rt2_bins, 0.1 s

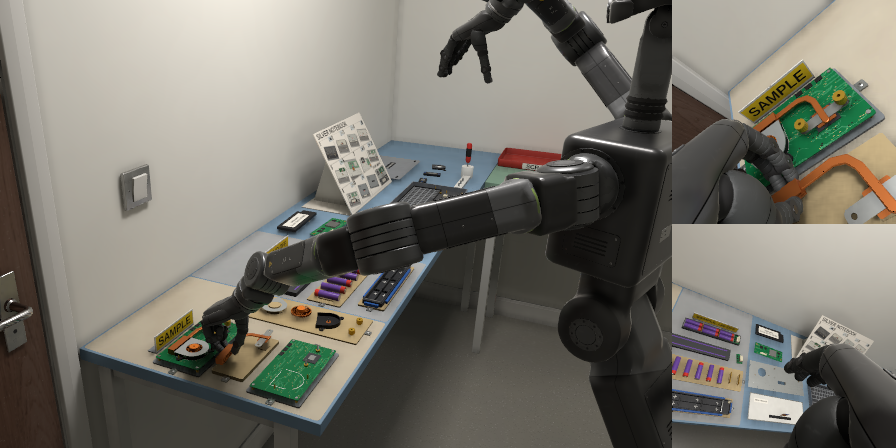R 371 8 551, 0 0 -100, 100 0 0, 96, tips 15 -12 123, 21 106 124, 4 106 125, -13 107 122, -28 104 102. L 501 560 39, 0 0 -100, -93 -38 0, 10, tips 16 -34 124, 23 -60 125, 6 -58 125, -10 -40 61, -21 -40 55. Base. Camera -378 1147 725, 65 -66 -37, -70 -71 3

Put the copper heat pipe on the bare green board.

0 128 128 128 128 128 128 0 128 128 128 128 128 128 128 128 128 128 128 128 128 128 128 118 124 134 128 128 126 255 128 128 128 128 128 128 128 128 128 128 128 128 128 128 128 128 128 128
